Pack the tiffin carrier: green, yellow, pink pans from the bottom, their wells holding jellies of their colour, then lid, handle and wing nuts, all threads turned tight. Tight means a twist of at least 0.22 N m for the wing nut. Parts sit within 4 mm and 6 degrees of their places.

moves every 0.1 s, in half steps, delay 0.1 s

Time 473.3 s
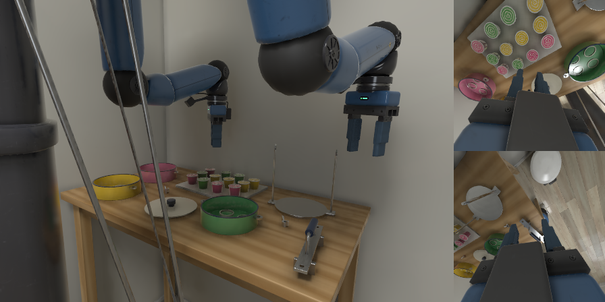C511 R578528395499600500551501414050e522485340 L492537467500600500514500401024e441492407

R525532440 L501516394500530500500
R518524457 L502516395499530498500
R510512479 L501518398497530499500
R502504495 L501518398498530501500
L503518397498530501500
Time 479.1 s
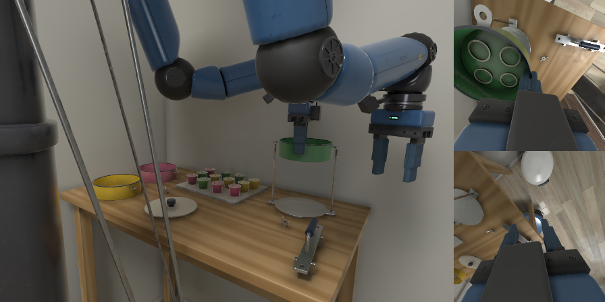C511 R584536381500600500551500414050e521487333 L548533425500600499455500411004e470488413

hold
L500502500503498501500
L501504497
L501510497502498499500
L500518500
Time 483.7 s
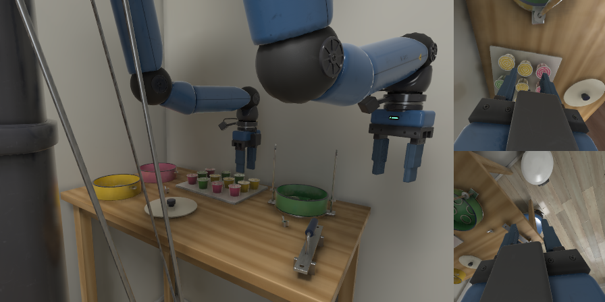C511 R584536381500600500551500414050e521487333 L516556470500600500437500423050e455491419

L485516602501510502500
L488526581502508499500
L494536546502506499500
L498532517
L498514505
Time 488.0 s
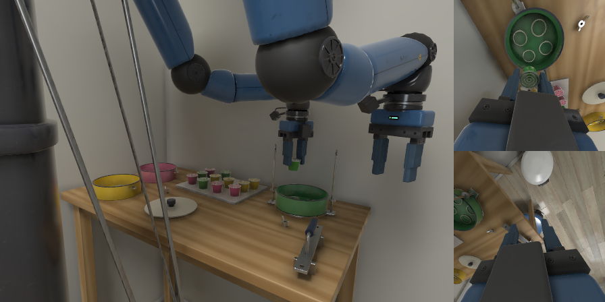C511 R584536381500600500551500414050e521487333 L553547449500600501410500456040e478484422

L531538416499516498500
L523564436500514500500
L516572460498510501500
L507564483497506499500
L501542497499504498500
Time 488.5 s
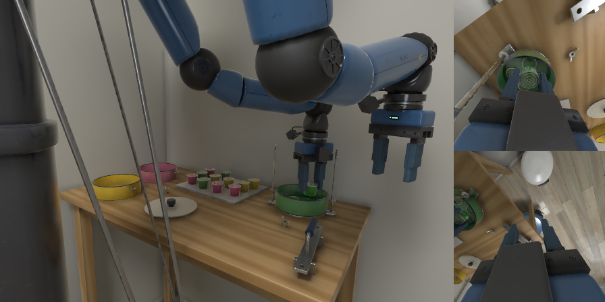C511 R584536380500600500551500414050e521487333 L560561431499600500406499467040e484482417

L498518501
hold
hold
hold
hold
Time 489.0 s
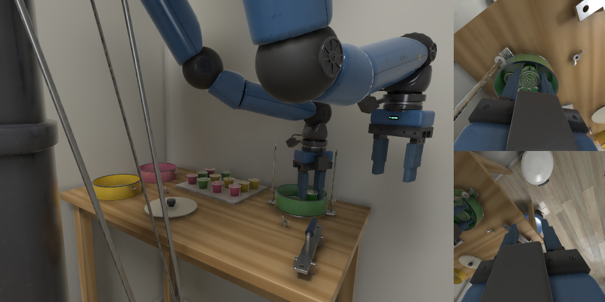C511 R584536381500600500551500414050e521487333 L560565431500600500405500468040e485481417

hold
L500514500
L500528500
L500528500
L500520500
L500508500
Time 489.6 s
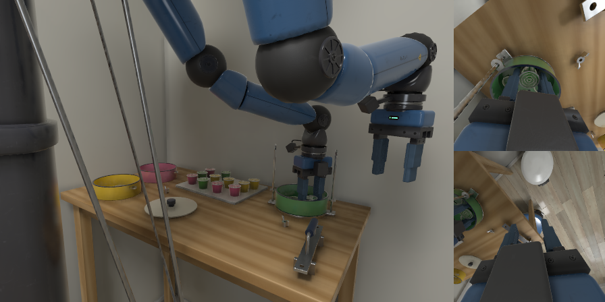C511 R584536381500600500551500414050e521487333 L560570431500600500405500468040e488480417

hold
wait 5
L497502499500500500510
hold
hold
L500500500
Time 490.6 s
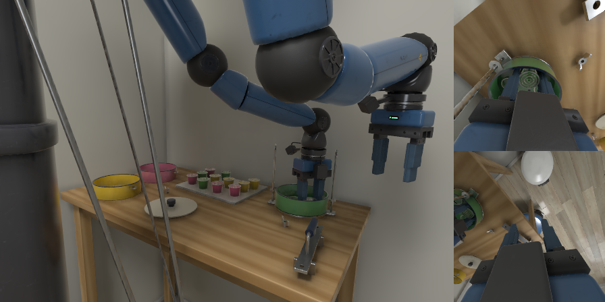C511 R584536381500600500551500414050e521487333 L559571431500600500405500468045e488479417

hold
hold
L500486500
L500460500
L501448520500498500500
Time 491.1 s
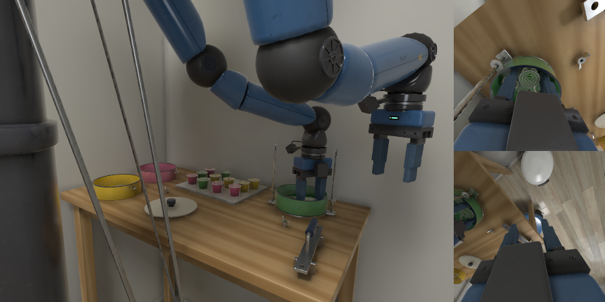C511 R584536381500600500551500414050e521487333 L560569431500600500405500468050e488480417

L506450551500496500500
L511464578500494500500
L511482596500494500500
L496496601500494500500
L476500598500494500500
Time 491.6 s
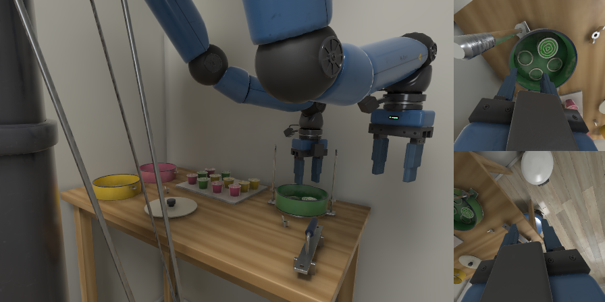C511 R584536381500600500551500414050e521487333 L561559450500600500407500464050e488478423

L454500589500494500500
L434498577500494500500
L419498566503494501500
L415498562503494501500
L413500558500494500500
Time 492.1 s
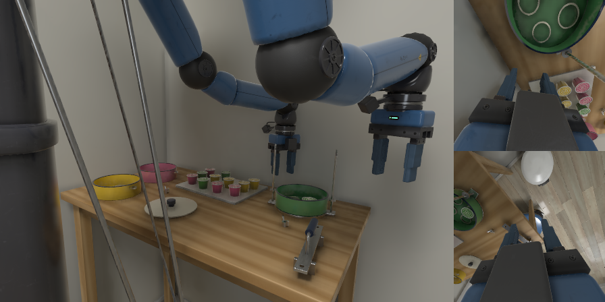C511 R584536381500600500551500414050e521487333 L545559472500600500409500459050e481480431

L413500558500494500500
L416500559501494502500
L416500559501494502500
L413500558500494500500
L413500558500494500500
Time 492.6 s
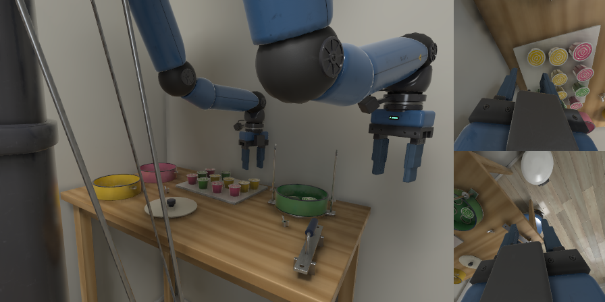C511 R584536381500600500551500414050e521487333 L522559488500600500411500454050e467485432

L415504557501494502500
L418508556501494502500
L434516543
L462524526500496500500
L483522511
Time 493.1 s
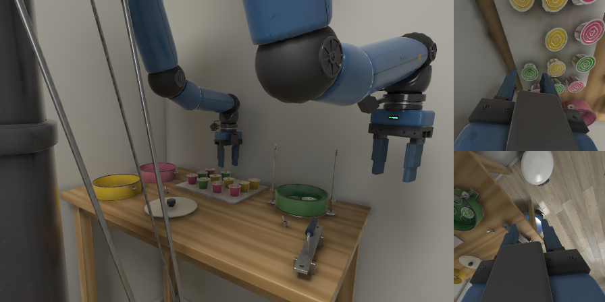C511 R584536381500600500551500414050e521487333 L501562502500600499414500449050e460486436

L495510503
hold
hold
hold
hold
L501518502
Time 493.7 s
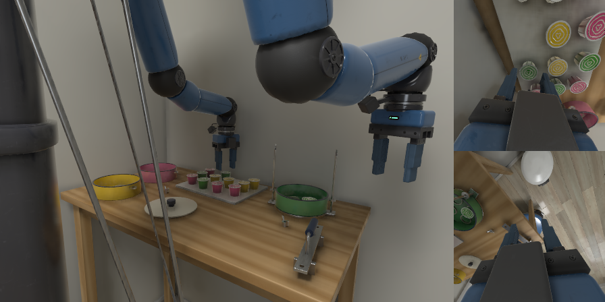C511 R584536381500600500551500414050e521487333 L500564503500600500414500448050e460486437

L501536502
L500532500
L500522500
L500510500
hold
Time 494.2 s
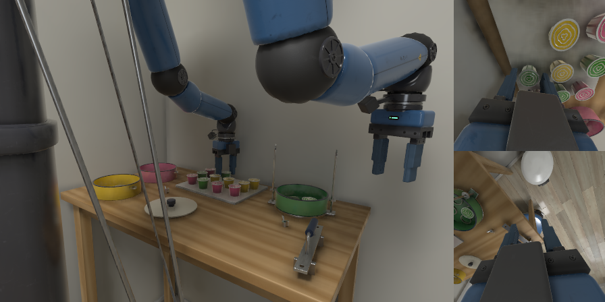C511 R584536381500600500551500414050e521487333 L500571503500600499414500448050e461485439

hold
hold
L500500500500500500497
L500500500500500500496
hold
hold
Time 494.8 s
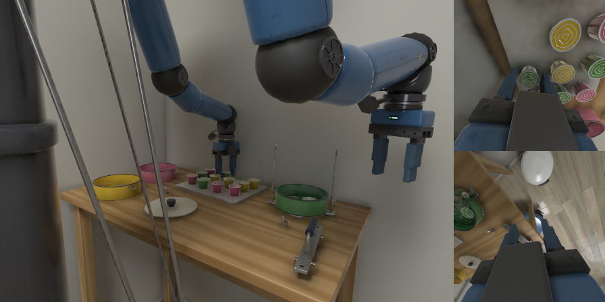C511 R584536381500600500551500414050e521487333 L500571503500600500414500448050e461485439

L499500498500500500497
hold
L500498500500500500497
hold
L500500500500500500497
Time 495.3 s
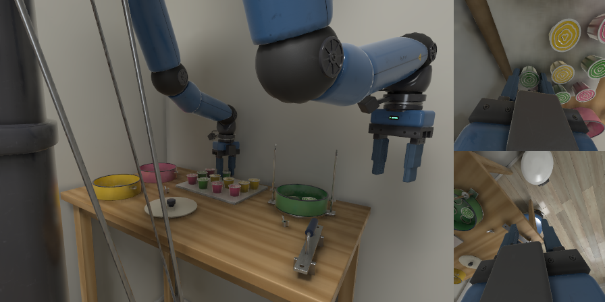C511 R584536381500600500551500414050e521487333 L500571503500600500414500448041e461485439

L500500500
L500494500
L502474499500502500500
L506450495
L527432482502504499500
L550428465500506500500
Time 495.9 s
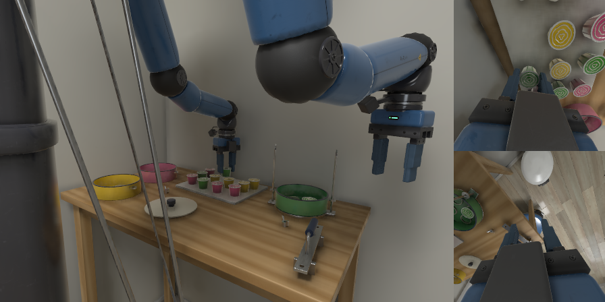C511 R584536381500600500551500414050e521487333 L501566503500600500414500449040e460486437

L570446453500508500500
L583470444500508500500
L591486437498508501500
L592492439498508501500
L592496439500508500500
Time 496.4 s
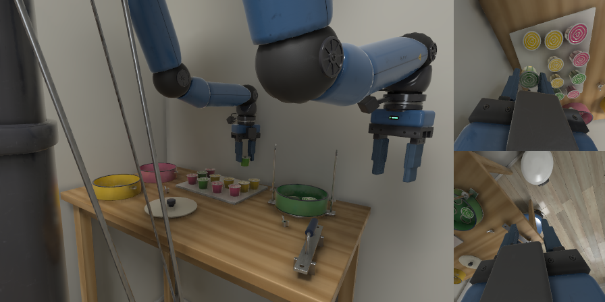C511 R584536381500600500551500414050e521487333 L520554490500600500411500455040e465486432

L592498439500506500500
L588498435499506498500
L582496428499508498500
L570496417500508500500
L554502409500508500500
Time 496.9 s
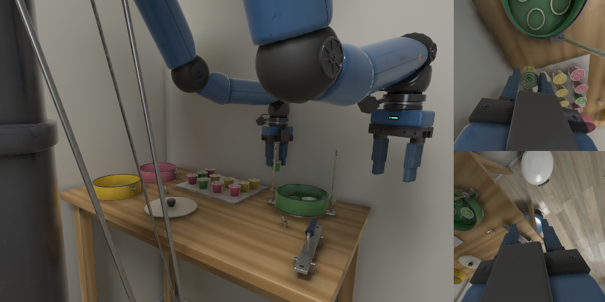C511 R584536381500600500551500414050e521487333 L544553472499600500408500462040e477482430

L533522411499508498500
L514544423499506498500
L504556455499504498500
L502552486
L502530499
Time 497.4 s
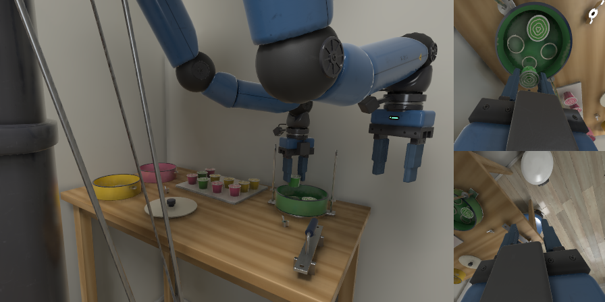C511 R584536380500600500551500414050e521487333 L553561451500600501405500468040e481482423

L500510500
hold
hold
hold
hold
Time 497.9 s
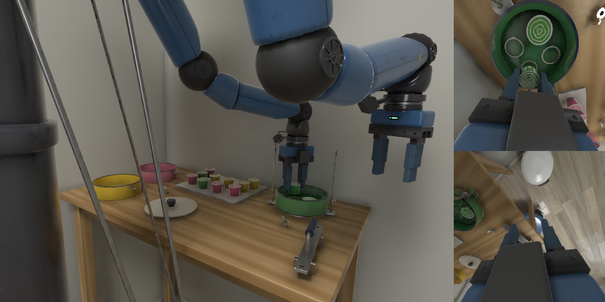C511 R584536381500600500551500414050e521487333 L553565451500600500405500468040e482482423

L500514500
L500528500
L500528500
L500518500500502500500
L500508500
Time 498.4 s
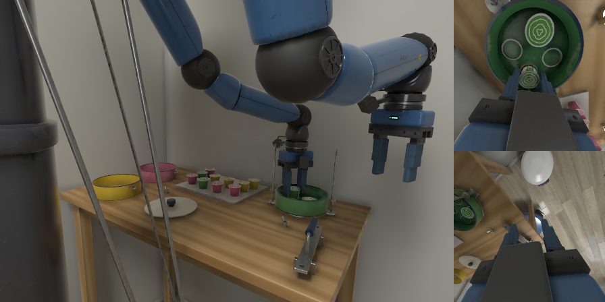C511 R584536381500600500551500414050e521487333 L553570451500600500405500468040e484481424

hold
hold
hold
L500500500500500500510
hold
hold
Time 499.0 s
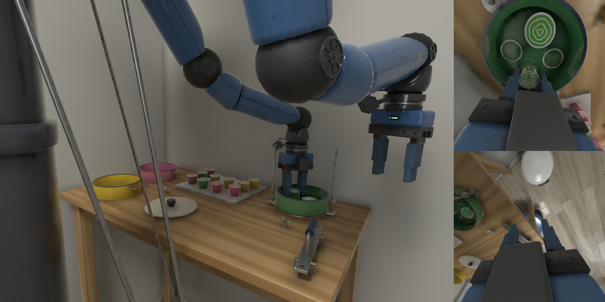C511 R584536381500600500551500414050e521487333 L553571451500600500405500468040e485480425

hold
L500496500
L500470500500498500500
L497442504498496501500
L492422520496492497500
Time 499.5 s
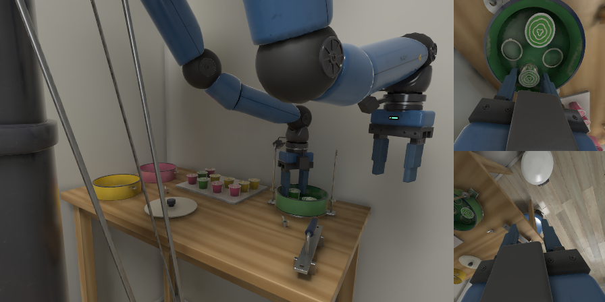C511 R584536381500600500551500414050e521487333 L553568451500600500405500468050e483481424

L487416540494488496500
L478438567494486496500
L468466591494486496500
L446486588494486496500
L427494572494484496500
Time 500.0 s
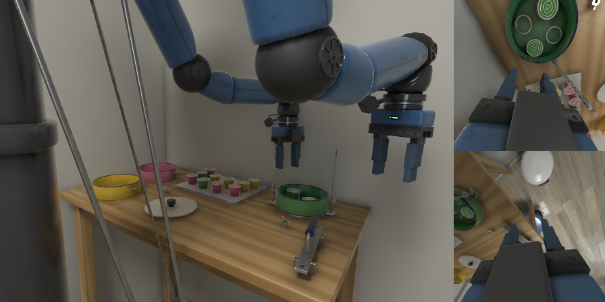C511 R584536380500600500551500414050e521487333 L548551465503600495409501458050e477483428

L406498544494484496500
L395496523494486496500
L392498508494486496500
L391500502494486496500
L393500501494486496500
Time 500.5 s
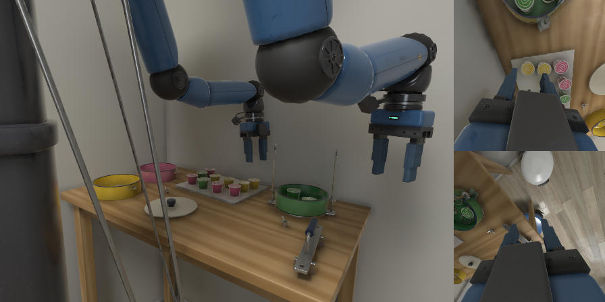C511 R584536381500600500551500414050e521487333 L523550476508599490416501445050e461488427

L394502503494486496500
L391506502494486496500
L393512501494486496500
L402530501494486496500
L415550501495486498500
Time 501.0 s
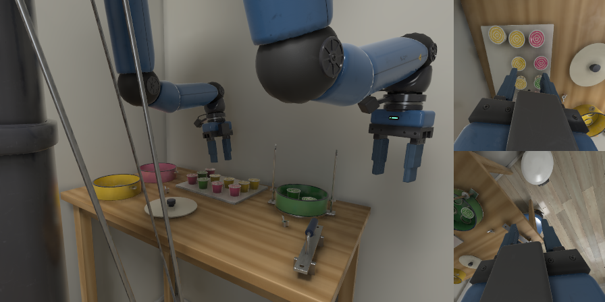C511 R584536381500600500551500414050e521487333 L493552477515598485424501434050e446492415

L448558500496490500500
L480554501497494499500
L496532502
L501510502
L501500502
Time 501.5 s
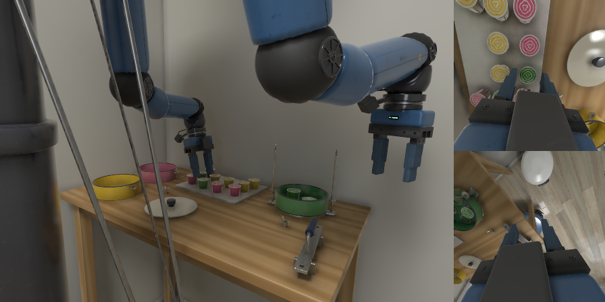C511 R584536381500600500551500414050e521487333 L481564477518597482430500428050e444492413

hold
hold
hold
L500518500
L500536500
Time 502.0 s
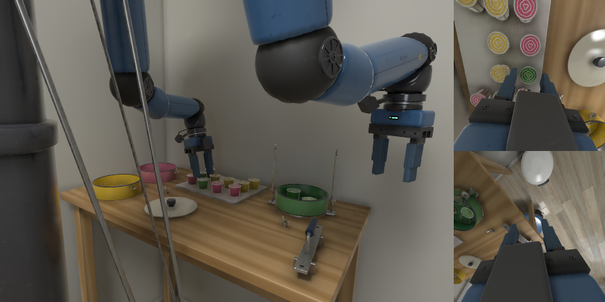C511 R584536381500600500551500414050e521487333 L481564477518597483430500428050e444492413

L500534500
L500522500
L500510500
hold
hold
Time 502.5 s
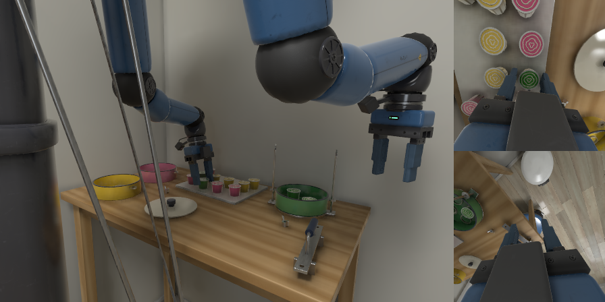C511 R584536381500600500551500414050e521487333 L481571477518597483430500428050e445492415

L499500498
hold
L500500500500500500497
hold
L500498500500500500496
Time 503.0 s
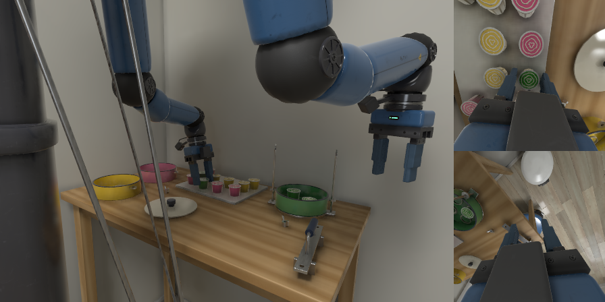C511 R584536381500600500551500414050e521487333 L481571477518597483430500429049e445492415

L500498500500500500497
hold
L500500500500500500497
hold
L500500500500500500497
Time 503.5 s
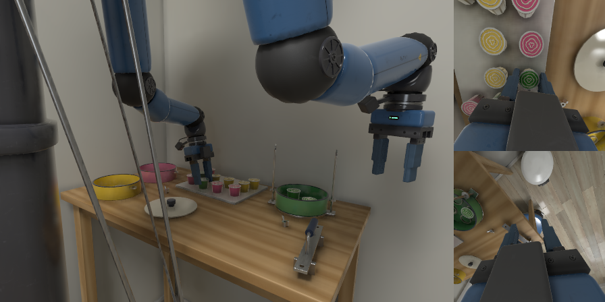C511 R584536381500600500551500414050e521487333 L481571477518597483430500429041e445492415

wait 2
L500486500500498500500
L500462500500494500500
L516440501500488500500
L544424502500478500500
L572428504500472500500
